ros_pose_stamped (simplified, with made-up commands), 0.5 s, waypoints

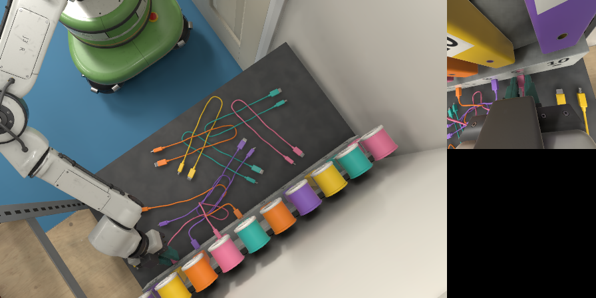R 952 -273 49, 60 22 -77, 0 -96 -28, 16. Base. Camera 877 -49 1124, -8 6 -100, 58 82 0
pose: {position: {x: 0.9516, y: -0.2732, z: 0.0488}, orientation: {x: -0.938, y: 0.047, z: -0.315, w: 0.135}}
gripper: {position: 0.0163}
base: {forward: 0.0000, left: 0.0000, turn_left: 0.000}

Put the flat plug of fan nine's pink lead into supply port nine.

pose: {position: {x: 0.9652, y: -0.2744, z: 0.0504}, orientation: {x: -0.934, y: 0.049, z: -0.328, w: 0.133}}
gripper: {position: 0.0000}
